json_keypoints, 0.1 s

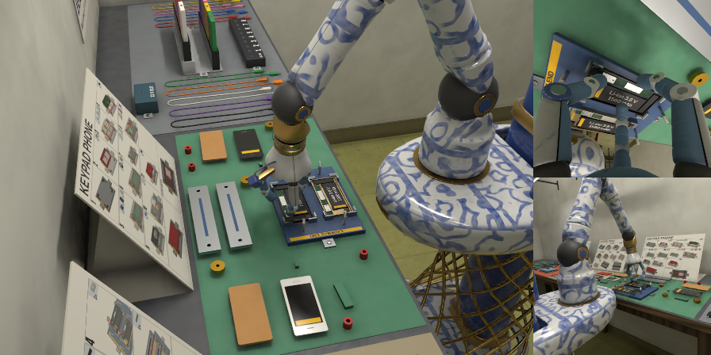R 430 1 44, -1 -14 -99, 0 -99 14, 44, tips 0 -30 147, 26 15 147, -26 15 147. Base. Camera 662 822 768, -18 -77 -62, -97 23 -1
{"arm": {"points": [430.6, 18.1, 163.2, 430.0, 32.9, 40.0, 429.8, -30.3, 48.9], "thumb": [0.0, -30.2, 146.9], "index": [25.9, 14.7, 146.8], "middle": [-26.0, 14.7, 147.0]}, "base": [0.0, 0.0, 0.000]}

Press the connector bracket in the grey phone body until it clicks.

{"arm": {"points": [430.3, 17.7, 170.8, 429.7, 32.7, 47.5, 429.5, -30.9, 56.5], "thumb": [0.0, -30.2, 147.0], "index": [26.2, 14.8, 146.9], "middle": [-26.3, 14.8, 147.0]}, "base": [0.0, 0.1, 0.000]}
